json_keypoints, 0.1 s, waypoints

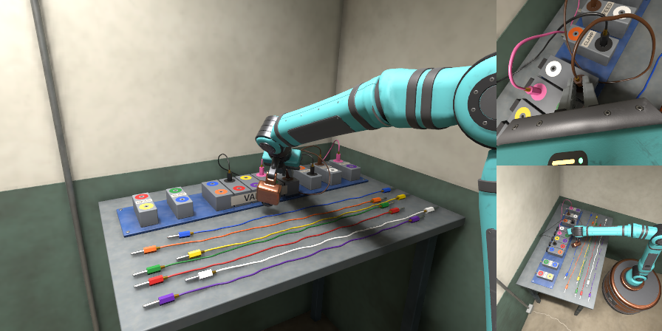R 821 -109 82, 42 -55 -72, -80 -60 -1, 14. Base. Camera 11 512 452, 82 -48 -32, -50 -86 0
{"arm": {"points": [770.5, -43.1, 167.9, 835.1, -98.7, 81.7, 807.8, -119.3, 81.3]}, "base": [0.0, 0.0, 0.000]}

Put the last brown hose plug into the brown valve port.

{"arm": {"points": [774.3, -46.2, 148.2, 831.0, -103.7, 58.8, 814.8, -115.8, 58.7]}, "base": [-0.2, 0.0, 0.000]}
